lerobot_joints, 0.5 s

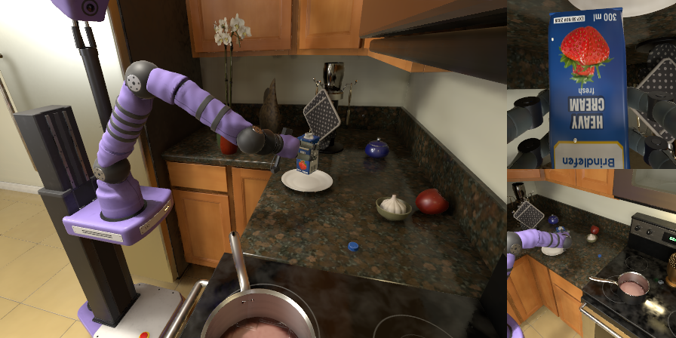R joints 6 32 6 93 -93 -49 -27, 714 173 181, 54 76 -36, -81 58 2, 49, tips 18 -33 146, 18 32 147, -18 33 146, -18 -32 146. Torso joints 500. Camera 776 -655 499, -26 87 -43, 96 27 -3
{"j1.pos": 6.0, "j2.pos": 31.5, "j3.pos": 5.6, "j4.pos": 92.8, "j5.pos": -92.7, "j6.pos": -49.1, "j7.pos": -26.6, "grip.pos": 39, "thumb_x.pos": 18.5, "thumb_y.pos": -33.3, "thumb_z.pos": 146.4, "index_x.pos": 18.4, "index_y.pos": 32.0, "index_z.pos": 146.5, "middle_x.pos": -18.4, "middle_y.pos": 33.0, "middle_z.pos": 146.5, "ring_x.pos": -18.4, "ring_y.pos": -31.8, "ring_z.pos": 146.3, "t1.pos": 499.9}

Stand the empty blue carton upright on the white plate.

{"j1.pos": -1.8, "j2.pos": 37.2, "j3.pos": 10.1, "j4.pos": 95.1, "j5.pos": -80.3, "j6.pos": -39.0, "j7.pos": -39.7, "grip.pos": 27, "thumb_x.pos": 18.5, "thumb_y.pos": -17.7, "thumb_z.pos": 142.5, "index_x.pos": 18.4, "index_y.pos": 10.0, "index_z.pos": 140.6, "middle_x.pos": -18.4, "middle_y.pos": 11.1, "middle_z.pos": 140.6, "ring_x.pos": -18.4, "ring_y.pos": -10.0, "ring_z.pos": 140.5, "t1.pos": 500.0}
